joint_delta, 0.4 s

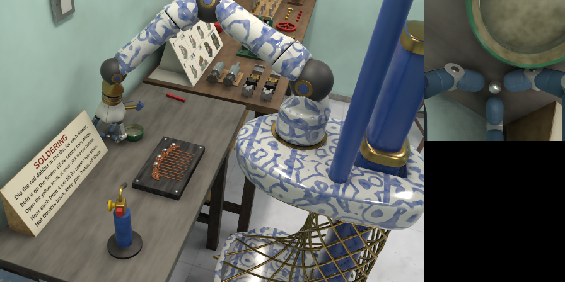R joints 15 62 38 83 -54 44 -59, 639 70 3, 17 -2 -99, -19 98 -6, 23, tips 0 -19 133, 17 9 132, -17 10 132. Torso joints 542. Base. Camera 59 994 821, 20 -77 -61, -95 -30 6

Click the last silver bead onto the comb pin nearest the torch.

R509511535436558593439501t500500500i500500500m499500500
